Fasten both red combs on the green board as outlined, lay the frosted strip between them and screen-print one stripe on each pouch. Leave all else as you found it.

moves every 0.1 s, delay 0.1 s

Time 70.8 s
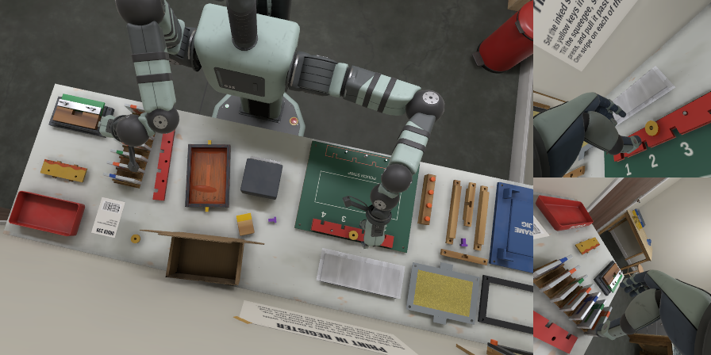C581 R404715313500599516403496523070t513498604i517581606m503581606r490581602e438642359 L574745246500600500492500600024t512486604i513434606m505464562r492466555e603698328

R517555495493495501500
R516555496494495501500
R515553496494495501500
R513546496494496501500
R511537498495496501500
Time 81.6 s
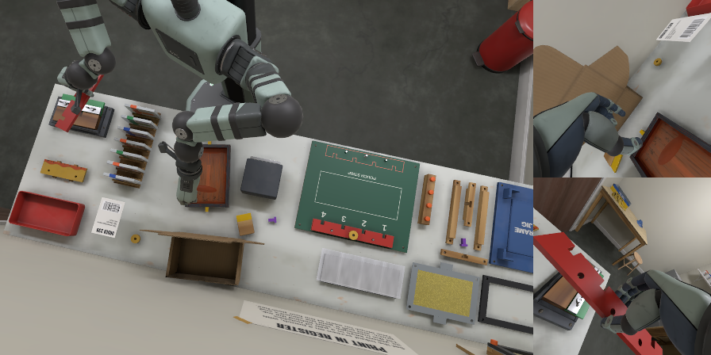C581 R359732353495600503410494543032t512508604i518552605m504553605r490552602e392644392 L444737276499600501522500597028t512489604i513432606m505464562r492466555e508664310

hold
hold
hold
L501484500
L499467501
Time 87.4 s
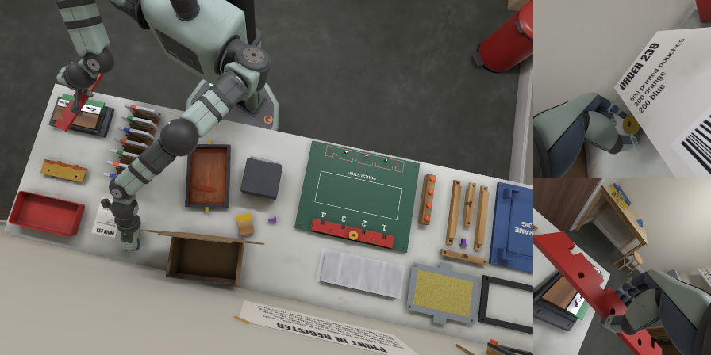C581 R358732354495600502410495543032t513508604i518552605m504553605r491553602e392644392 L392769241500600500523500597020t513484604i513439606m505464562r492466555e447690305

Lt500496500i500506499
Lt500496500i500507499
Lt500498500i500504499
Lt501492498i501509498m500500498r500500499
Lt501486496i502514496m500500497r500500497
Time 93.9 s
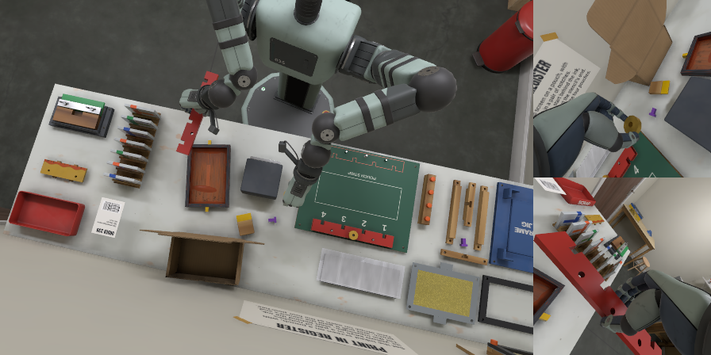C581 R450732337495600502404495526032t513508604i518553605m504553605r491553603e477644381 L522729273500600500538500592014t513480605i512445605m505463553r492464547e590656322

B467561522
B468559521
B470557520
B472553519
B473550518
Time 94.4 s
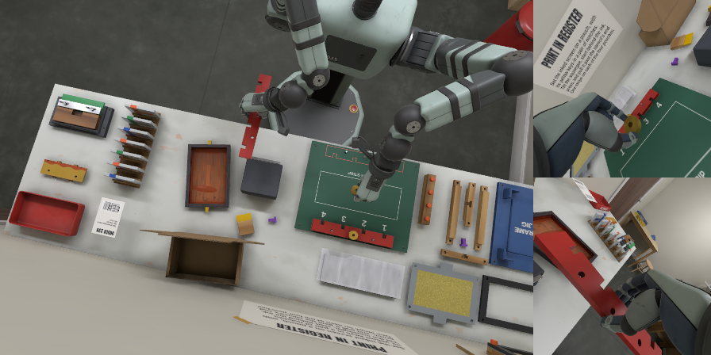C581 R494732334495600501402494518032t513508604i518553605m504553605r491553603e516644380 L571729277500600500531500595014t512480604i512444605m505463553r492464548e634656332

B475546517
B478541515
B481536513
B484531511
B487525509
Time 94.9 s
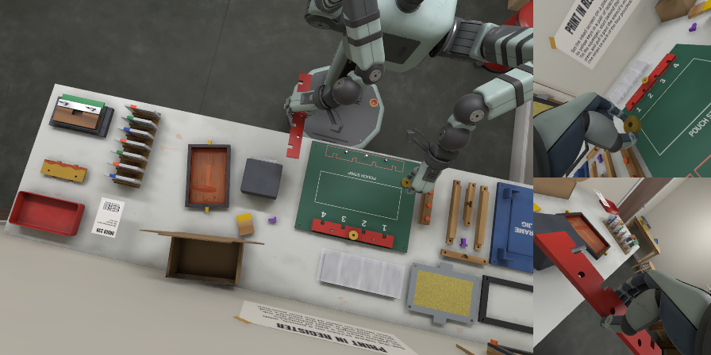C581 R526732335494600501401494512032t513508604i518553605m504553605r491553603e545644382 L606729283500600500525500597014t512480604i512444605m505463553r492464548e665656341

B490519507
Rt500535491i498481492m500490496r501495498 L498499501 B493513505
B497507503
hold
Ri501483493r500496499
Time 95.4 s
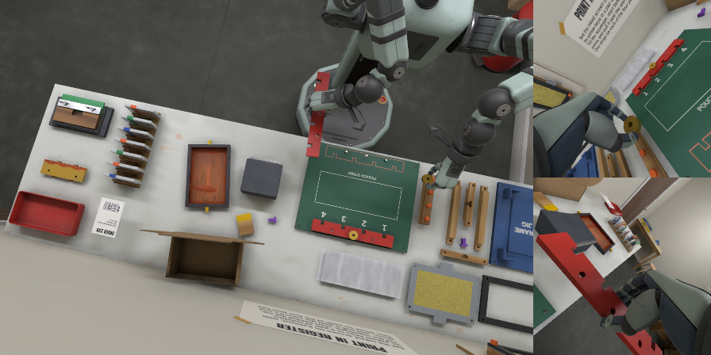C581 R538732336494600501401494510032t513508604i515553605m504553605r491552602e556644383 L619729285500600500522500597014t512480604i512444605m505463553r492464548e677656345

hold
hold
hold
hold
hold
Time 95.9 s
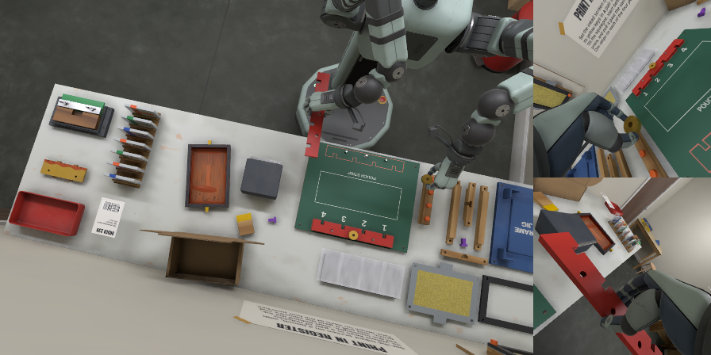C581 R537732336495600501401495510032t513508604i515553605m503553605r491552602e556644383 L619729285500600500522500597014t512480604i512444605m505463553r492464548e677656345

hold
hold
hold
R508503496500493500500
R517508491500484500500
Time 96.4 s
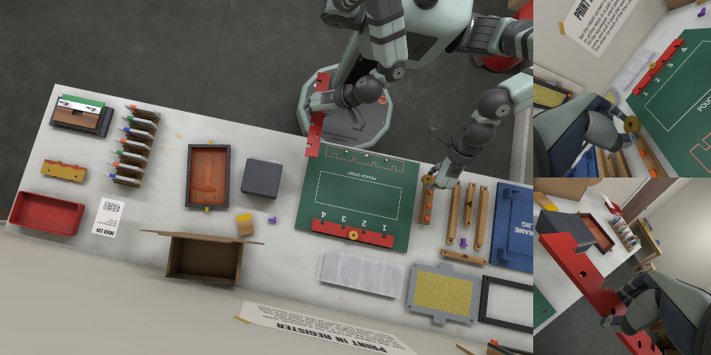C581 R538732335495600501401495509032t513508604i515553605m503553605r491552602e556644383 L619729285500600500522500597014t512480604i512444605m505463553r492464548e677656345

R526513486500476500500e502504490
R531515481500471499500t499535491i501482493e499507486
R534516479501469499500e503507486
R534517480501468499500
R534517480500468499500
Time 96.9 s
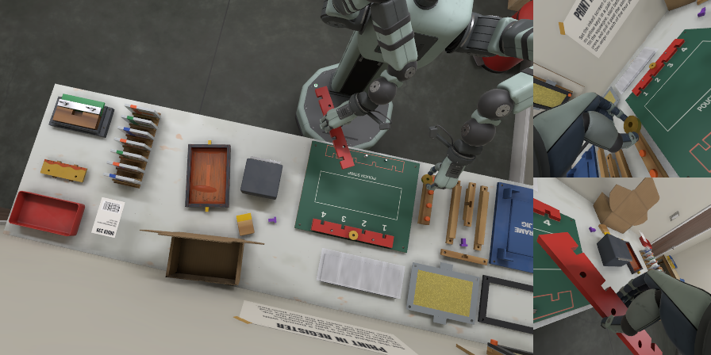C581 R554740325495600499409495460032t512508604i515553605m503553605r491552603e558646378 L619729285500600500522500597014t512480604i512444605m505463553r492464548e677656345

R535516480500468499500
R535516480500468499500
R534516480500469500500
R533516480500469500500
R532516481500470499500
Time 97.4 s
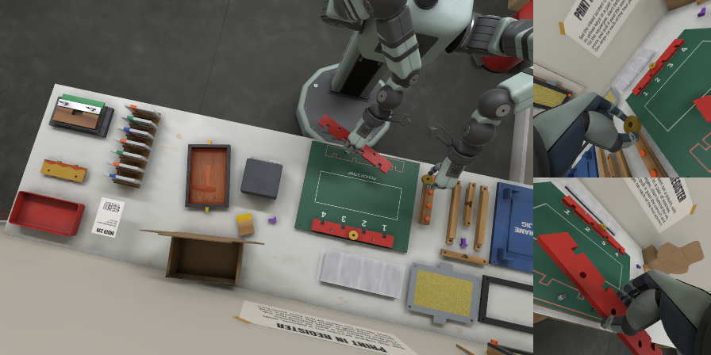C581 R573749314495600497448495415032t512508604i515553605m503553605r491552603e562651372 L619729285500600500522500597014t512480604i512444605m505463553r492464548e677656345

R528515484500474499500
R521513487500479499500
R512513493500488499500
R504513498500496500500
R500508501500499500500
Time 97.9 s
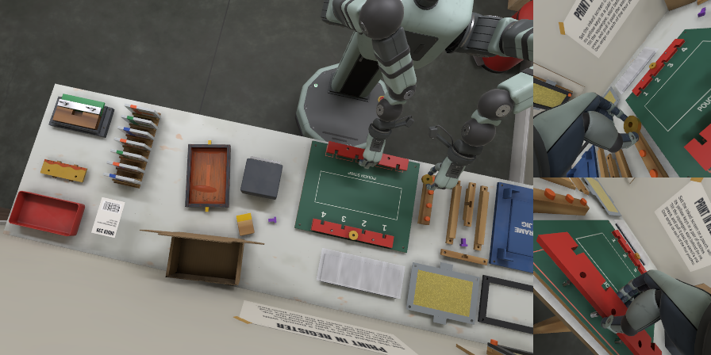C581 R584758306497600496483495402032t512508604i515553605m503553605r491552603e561656364 L619729285500600500522500597014t512480604i512444605m505463553r492464548e677656345

hold
R499499502
hold
hold
hold
R500499501499500500500
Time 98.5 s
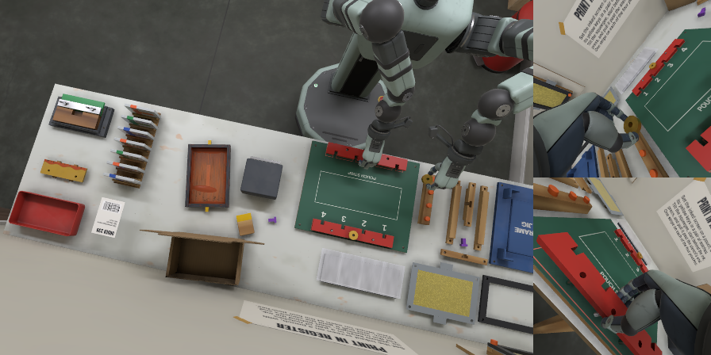C581 R585759306497600496483495402032t512508604i515553605m503553605r491552603e562658362 L619729285500600500522500597014t512480604i512444605m505463553r492464548e677656345

R501500501498500500500
R502501502498500501500
R503501502497500501500
R502501501
R500503501
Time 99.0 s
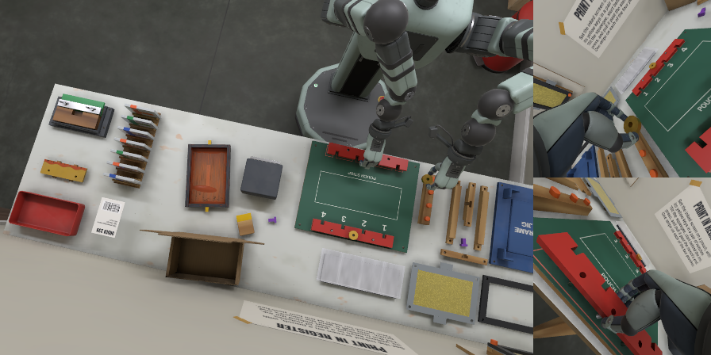C581 R586760306496600492483491402032t512508604i515553605m503553605r491552603e564658362 L619729285500600500522500597014t512480604i512444605m505463553r492464548e677656345

R499504501
R499504501
R500504502
R500504502e496507493
R499505501e492508491
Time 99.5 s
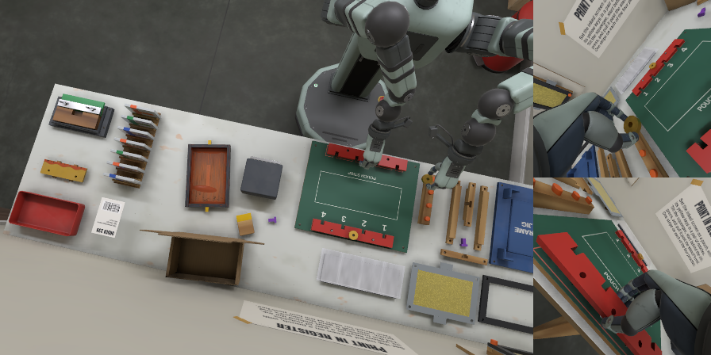C581 R586762306496600492483491402032t511508604i515553605m503553605r491553603e566660361 L619729285500600500522500597014t512480604i512444605m505463553r492464548e677656345

R499504500e493508492
R500504501e496507493
R500504501
R500504501
R500504501
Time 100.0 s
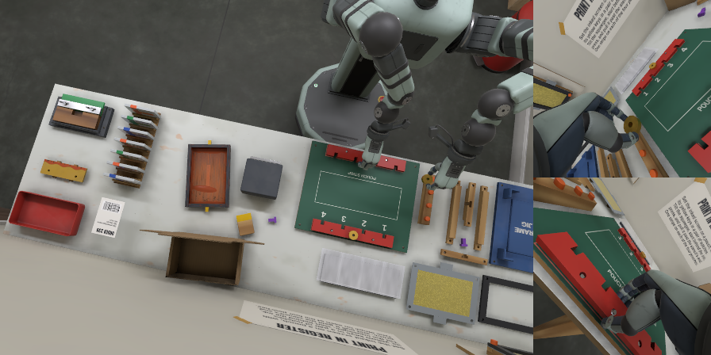C581 R586765306496600492483491402032t511508604i515553605m503553605r491553603e563663357 L619729285500600500522500597014t512480604i512444605m505463553r492464548e677656345

R499504501
R499504501
R499505502
R499499501
hold
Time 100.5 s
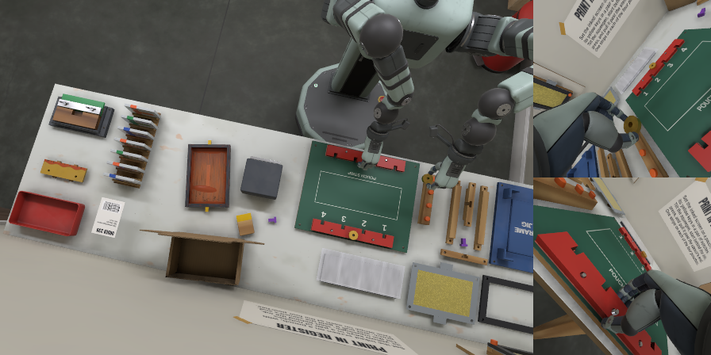C581 R586766306496600492483491402032t511508604i515553605m503553605r491553603e563664356 L619729285500600500522500597014t512480604i512444605m505463553r492464548e677656345

Ri502481493r499495498
hold
hold
hold
R500500501t500522497i501489497m500494498r500497499
Rt500504500i500498500m500499500r500499500
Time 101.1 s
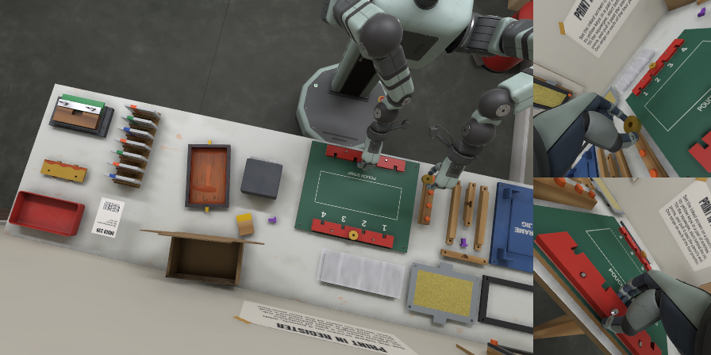C581 R586766306496600492483491402032t511508604i516553605m503553605r490552602e563664357 L619729285500600500522500597014t512480604i512444605m505463553r492464548e677656345

Rt500499500i499500500m500501500r500501500
Ri499501500
Rm500501500r500501500
Rt500500499i500501500m500501500r500501500
Rt500497499i500504499m500504499r500504500
